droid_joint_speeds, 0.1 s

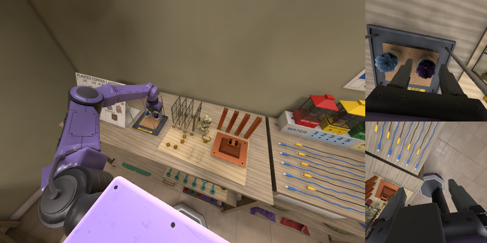R joints 167 17 -22 85 16 -91 49, 461 -480 400, 0 0 -100, -71 -71 0, 94. L joints 102 54 47 69 90 74 -7, 562 456 64, 0 0 -100, 10 -99 0, 57. Torso joints 842. Base. Head 26 50. Camera 120 34 694, 58 28 -77, 44 -90 0

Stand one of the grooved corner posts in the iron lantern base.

[0.00, 0.00, 0.00, 0.00, 0.00, 0.00, 0.00, 0.00, 0.31, 0.09, -0.06, 0.16, -0.11, 0.25, -0.04, 0.39, 0.000, 0.000, 0.000, 0.00, 0.00, 0.00]
